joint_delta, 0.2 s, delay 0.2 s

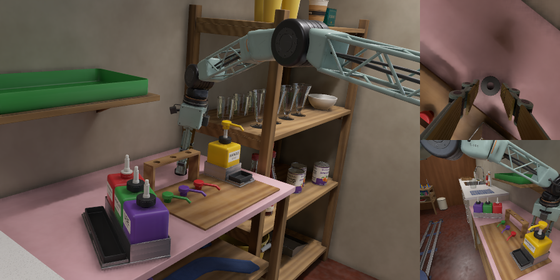R joints 15 78 37 6 61 132, 1117 -267 37, 11 7 -99, 50 -86 0, 54. Torso joints 206. Base. Camera 158 827 580, 58 -76 -29, -78 -62 7

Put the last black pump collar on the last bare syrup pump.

R499505499500494500500 B500500500
